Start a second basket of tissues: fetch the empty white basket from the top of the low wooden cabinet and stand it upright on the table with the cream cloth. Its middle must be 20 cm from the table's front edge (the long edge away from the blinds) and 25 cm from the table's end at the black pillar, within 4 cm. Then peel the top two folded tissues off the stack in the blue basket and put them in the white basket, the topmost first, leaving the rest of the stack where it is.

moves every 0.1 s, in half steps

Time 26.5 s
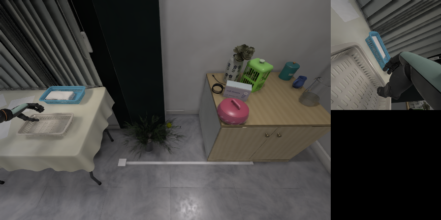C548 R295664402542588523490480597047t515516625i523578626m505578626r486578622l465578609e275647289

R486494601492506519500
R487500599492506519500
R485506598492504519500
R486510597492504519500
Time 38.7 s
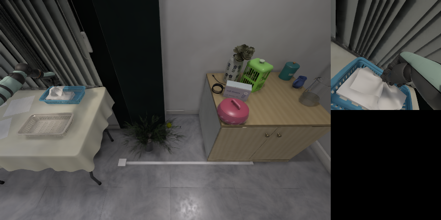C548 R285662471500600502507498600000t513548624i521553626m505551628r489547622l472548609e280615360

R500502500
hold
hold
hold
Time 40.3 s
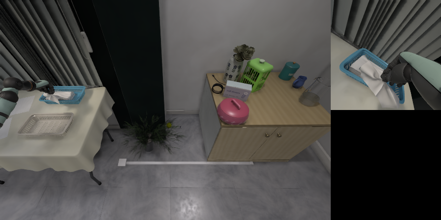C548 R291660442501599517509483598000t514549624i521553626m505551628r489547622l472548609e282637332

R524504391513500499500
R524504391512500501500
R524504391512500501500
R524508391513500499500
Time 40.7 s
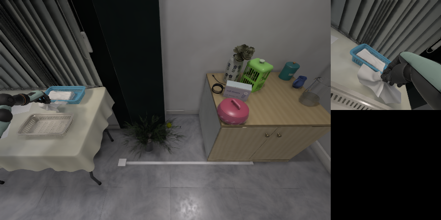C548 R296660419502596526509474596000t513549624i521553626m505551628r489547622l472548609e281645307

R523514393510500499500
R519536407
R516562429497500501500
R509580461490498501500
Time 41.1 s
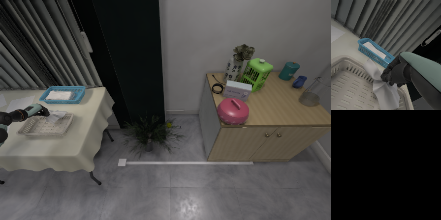C548 R300670401502596528509472596000t513549624i521553626m505551628r489547622l472548609e274647287

R506584487484500502500
R504574505484500502500
R501560506487500501500
R499542504493500500500
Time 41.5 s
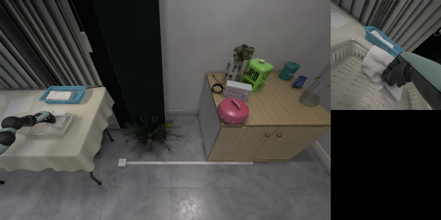C548 R300686401501598518509482598000t513549624i521553626m505551628r489547622l472548609e275647288

R499526504496500499500t506531484i498480491m500487493l500501501
Rt504519491i499488495m500494495r500505500l499506501
R502502501t502495499i500504499m500507497r499513501l497513501
Rt502482501i501513500m500513499r498521500l496518501
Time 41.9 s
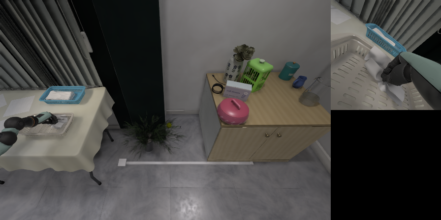C548 R300688401501599517509483598000t514547623i521556626m505554626r488556622l470557610e275647289

Rt502479501i501514499m500516499l496517500
Rt500480501l498509499
Rm500506499l499504499
Rr500501500
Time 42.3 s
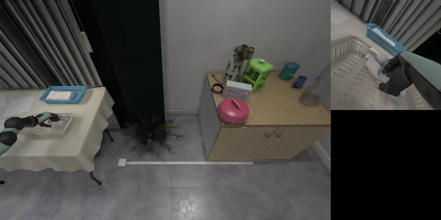C548 R300688401501599517509483598028t515526624i522569625m505568625r487569622l467570609e275647289

Rm500501500
hold
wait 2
R498478499504500501500t500497500i500503500m500503500r500503500l499503500
R499452497510500499500t500493500i501507500m500507500r499507500l499506500
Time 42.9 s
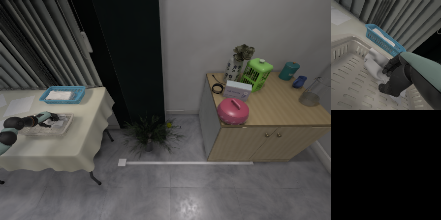C548 R300686401501598518509482598030t515524624i522570625m505570625r487570622l467571609e275647288

R500430500516500498500t500492500i501508500m500508500r499508500l498508500
R496420509518500498500
R489430538513500499500
R482450570503500499500
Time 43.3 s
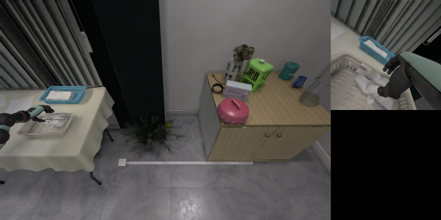C548 R299670404502596528509471595046t515517624i523577625m505577626r486578622l465578609e275647289

R480470595493500500500
R479488601487498501500
R477496600484498502500
R477498600484498502500
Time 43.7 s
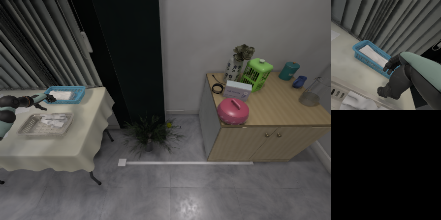C548 R295667425501598520508480598046t515516624i523577625m505578626r486578622l465579609e281645311

R476498602484498502500
R477502600486500500500
R478508598488500499500
R476516597488500499500
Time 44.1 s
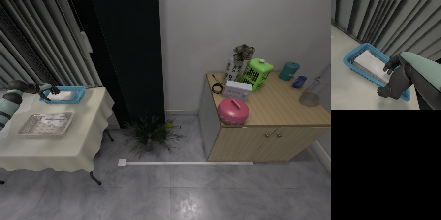C548 R290668447500600509507491599046t515516624i523577625m505578626r486578622l465579609e282635335

R481520590490500501500
R481524583493500500500
R484526568496500499500
R488522554497500501500
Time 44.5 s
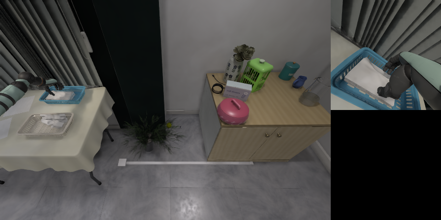C548 R285672465500600502507498600046t515516624i523577625m505578626r486578622l465579609e281621355

R493514532
hold
hold
hold
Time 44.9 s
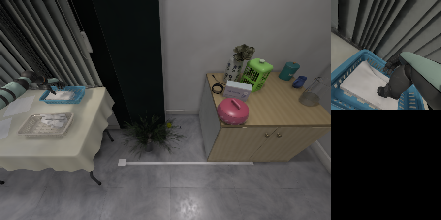C548 R285674469500600501507499600046t515516624i523577625m505578626r486578622l465579609e280616359

R505516503501500498500
R505532503
R503532502503500499500
R502526501
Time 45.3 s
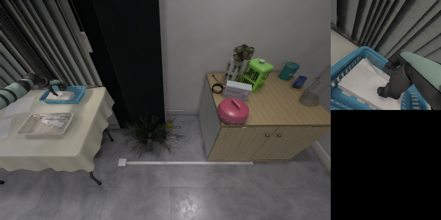C548 R285679470500600502507498600046t515516624i523577625m505578626r486578622l465579609e281615360

R501518498
R500508500
R500504500
hold
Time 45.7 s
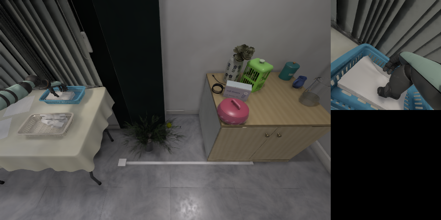C548 R285682470500600503507497600046t515516624i523577625m505578626r486578622l465579609e281615360

hold
Rt500504500i500496500m500496500r500496500l501497500
Rt500506500i500495500m500495500r500495500l501496500
Ri500495500m500495500r500495500l501496500
Rt501507499m500498499r501494500l501494500
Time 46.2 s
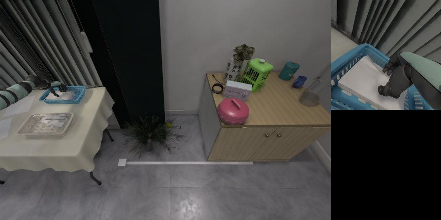C548 R285682470500600503507497600037t515520624i523573625m505573626r487573622l466575609e281615360

Rt500501500m500499500r500499500l500499500
Rt500502500i500498500m500499500r500498500l501497500
Rt500505499i500496499m500497500r500496500l501496500
Rr500495500l501494500
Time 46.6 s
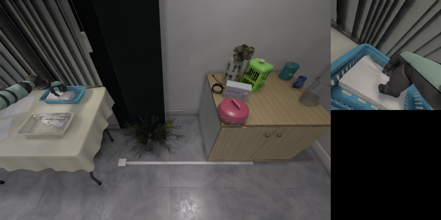C548 R285682470500600503507497600030t515525624i522569625m505570625r487568622l467570610e281615360

Rt501513497i499493499m500495499r500495500l501495500
Rt502521494i499489498m500493498
Rt503526490i499486496m500492497r500498500l500498500
Rt502519493i499489496m500493498r500497500l501497500
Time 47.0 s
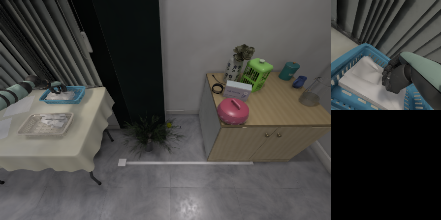C548 R285682470500600503507497600000t517546617i522559623m505562623r488565622l468565610e281615360

Rt500505499i500495499m500496500r500496500l501496500
R500496500t500499502i500496500r500495500l501496500
R500494500t500498502m500499501r500496500l501496500
Rt500496503i500497500m500499501r500496500l501496500
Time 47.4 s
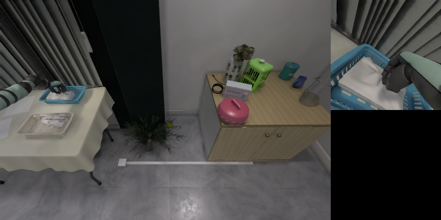C548 R285681470500600503507497600000t516545620i521557623m505559623r488559622l469560610e281615360

R500498500t500495502i500499500r500497500l501496500
Rt500498501i500498500m500498500r500497500
Rt501510496i499493498m500496499r500497500l500498500
Rt502520491i499488496m500493498
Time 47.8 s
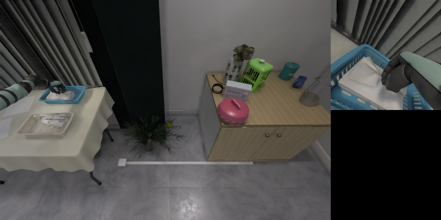C548 R285681470500600503507497600000t516546620i521554623m505556623r489555622l470557610e281615360

R500492500t502519491i499489496m500494498l500499500
R500482500t503517492i499488495m500495499r500498500l500498500
R500474500i499487494l501497500
R500466500t504515492i499486494m500495498r500498500
